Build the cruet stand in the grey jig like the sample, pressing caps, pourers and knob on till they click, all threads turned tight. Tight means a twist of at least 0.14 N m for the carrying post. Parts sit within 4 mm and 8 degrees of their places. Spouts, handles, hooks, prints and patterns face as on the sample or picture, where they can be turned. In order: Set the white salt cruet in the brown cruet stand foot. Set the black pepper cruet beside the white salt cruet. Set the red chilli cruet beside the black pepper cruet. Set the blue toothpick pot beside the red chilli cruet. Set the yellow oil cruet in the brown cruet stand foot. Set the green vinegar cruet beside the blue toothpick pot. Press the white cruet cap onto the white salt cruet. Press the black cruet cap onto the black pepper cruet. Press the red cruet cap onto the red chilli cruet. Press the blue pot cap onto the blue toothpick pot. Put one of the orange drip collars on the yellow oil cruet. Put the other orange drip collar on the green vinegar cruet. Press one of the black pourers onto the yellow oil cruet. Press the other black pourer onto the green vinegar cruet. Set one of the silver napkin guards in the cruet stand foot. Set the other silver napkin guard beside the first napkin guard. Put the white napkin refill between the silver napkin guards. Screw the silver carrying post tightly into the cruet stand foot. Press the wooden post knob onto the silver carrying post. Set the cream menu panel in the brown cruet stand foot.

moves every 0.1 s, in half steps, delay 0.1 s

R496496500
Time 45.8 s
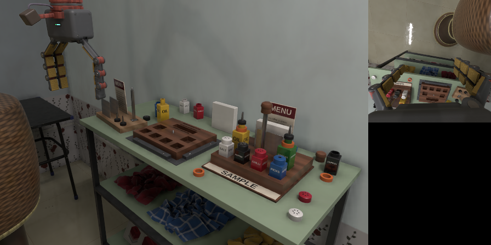C521 R445541403501600500416501555132e365406419

B500497500
B502490500
R500498498 B504481500
B505471500
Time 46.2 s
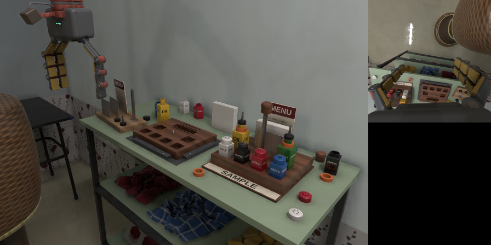C521 R447541403501600500416501555132e367406418

B506462500
B508454500
B510447500
B510442500
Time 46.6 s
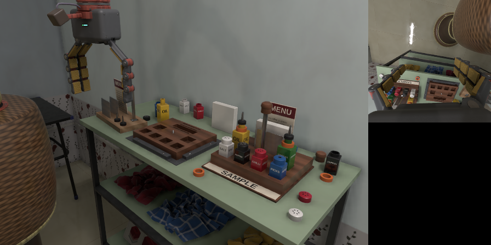C521 R464541395501600500416501555132e382407412

B510439500
B511437500
B511436500
R498498498 B511438500
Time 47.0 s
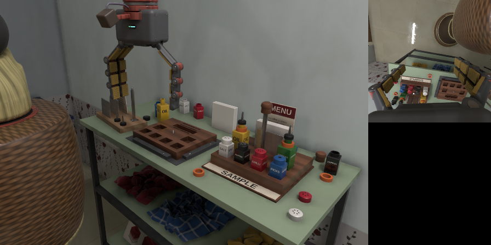C521 R488541385501600500416501555132e405406402

B510441500
B509446500
B508452500
B507459500
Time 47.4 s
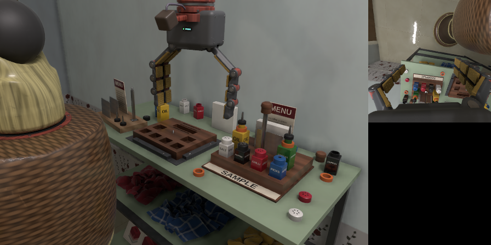C521 R512542375500600500416500555132e429406392

B506467500
B505476500
B503486500
hold
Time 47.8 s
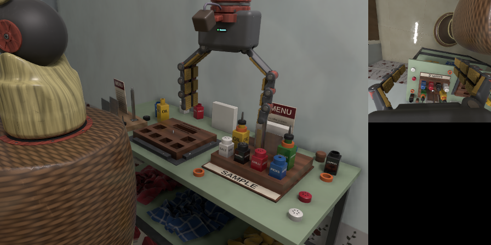C521 R524542370500600500416500555132e442406386

hold
hold
hold
hold
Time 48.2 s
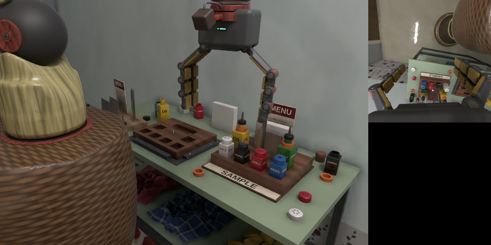C521 R523541370501600500416501555132e443406386

R499496518500500500460
R492492544500502498460
R488490570502504498460
R485492590502504498500
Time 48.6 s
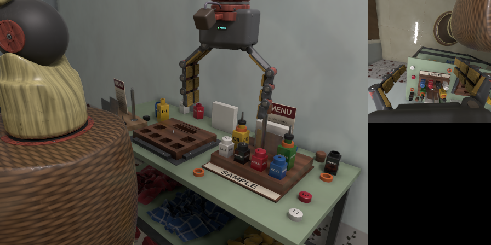C521 R523541376501600500417501556132e442406386

R486498602504502498500
R488500608506504498460
R490500610506504498460
R488500612506504496460
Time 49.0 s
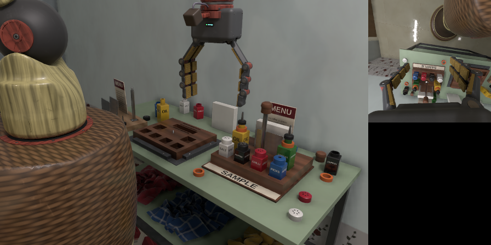C521 R521541398503600501419502558109e439406389

R488502612506504496460
R486500612506504498460
R488502612506504498466
R490502612506504498500
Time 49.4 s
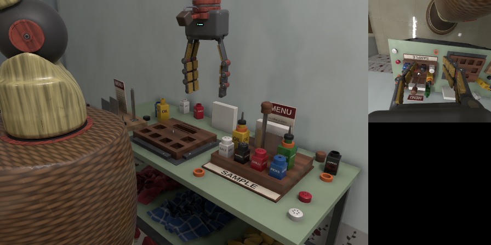C521 R519541426505600502421503561067e441406392

R488502612506504498500
R488502612506504498500
R488502612506504498500
R490502614506504498500
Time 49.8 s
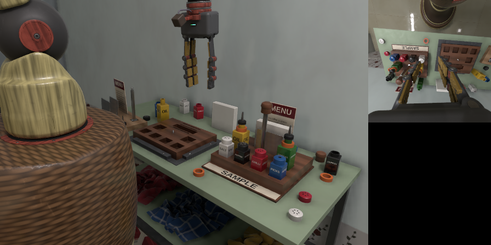C521 R516543450507600504423503564052e446407399

R490504614506504498500
R490504612506504498500
R490504612506506498500
R490504612506506498500
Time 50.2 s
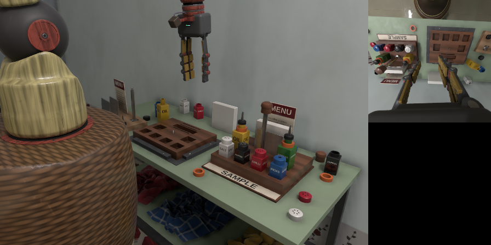C521 R515544472508599506425502566052e451409407

R490504612506504498500
R490504612504504498500
R490504610504504498500
R490506612506504498500
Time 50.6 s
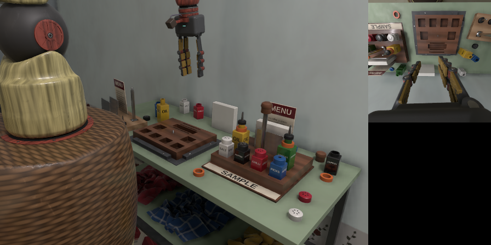C521 R512545496510599507428502569052e456413421

R490506612506504498500
R490506610506504496500
R492506610506504496500
R492506610506504498500
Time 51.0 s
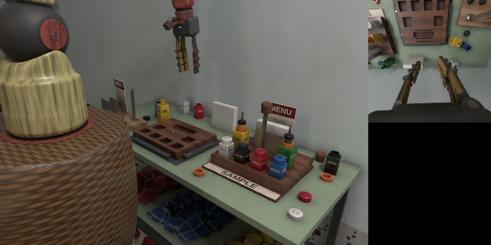C521 R510547520512599509430502571052e458420435

R492506610506504498500
R492508612506504498500
R492510610506504498500
R494510608506504498500
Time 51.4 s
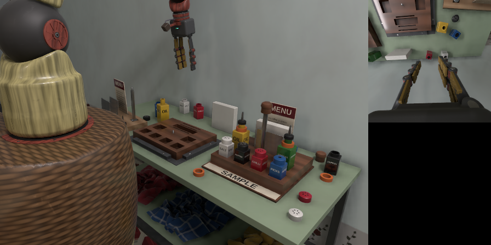C521 R508549545514598511432501574052e460428450

R495510596504504498500
R495510578504502498500
R496512552504502498500
R499508528
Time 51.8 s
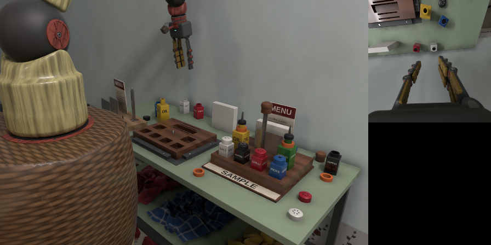C521 R506553566515598512434501575052e461441466

R502502508
hold
hold
R500498498
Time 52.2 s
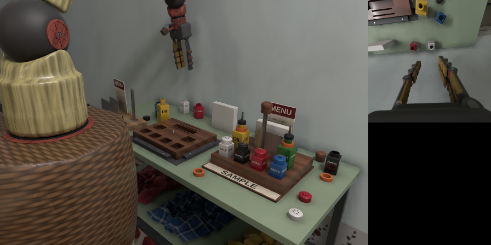C521 R506553567516598513434500576052e461442467

hold
hold
R502494496
R502492494
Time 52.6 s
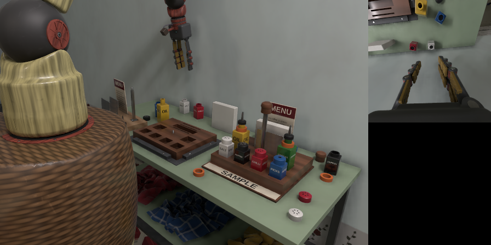C521 R506553567516598513434500576052e461443467

hold
hold
hold
R500498496
R500504496e504520508
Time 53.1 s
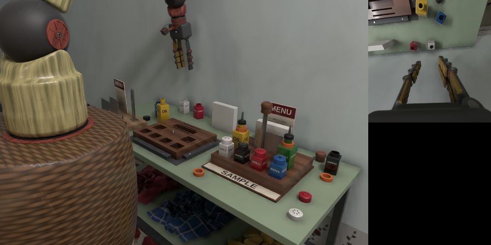C521 R506553567516598513434500576052e461442467

R500516496e504534508
R500532496e504550508
R500544496e504560510
R500554496e504564510
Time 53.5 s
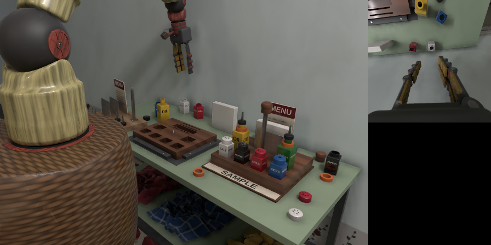C521 R506559567516598513434500576052e461447467

R500552498e504562512
R500542498e504556510
R500538496e504554508
R500538496e504554508
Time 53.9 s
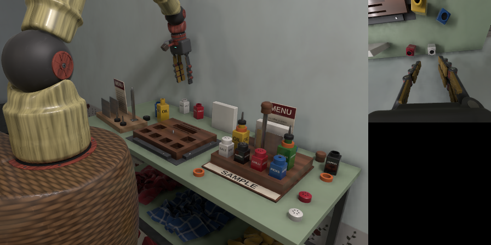C521 R506571567516598513434500576052e461460467

R500540496e504554510
R502536498e504552510
R500534496e504550508
R500530496e502548506
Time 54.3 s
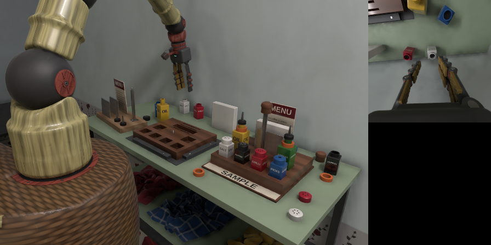C521 R506579567516598513434500576052e461466467

R500520496e502544506
hold
hold
hold
